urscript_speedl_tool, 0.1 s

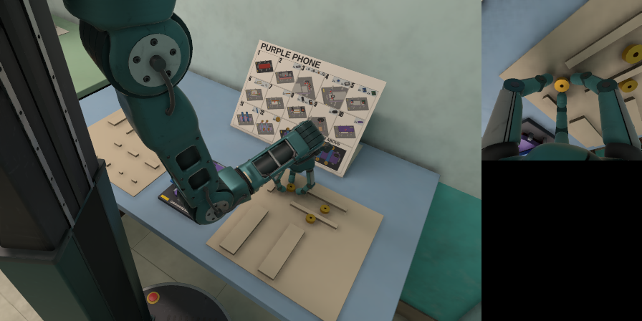R 186 702 655, 0 100 0, -15 0 -99, 34, tips 0 -25 152, 22 13 153, -22 13 153. Base. Camera 719, 4 68 73, 100 -6 0

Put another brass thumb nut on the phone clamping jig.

speedl(in_tool([0.000, 0.000, 0.000, 0.00, 0.00, 0.00]), a=5)
rq_move(206)
set_thumb([0.000, 0.041, 0.000])
set_index([-0.051, -0.032, -0.001])
set_middle([0.041, -0.026, 0.000])
set_base([0.000, 0.000, 0.00])
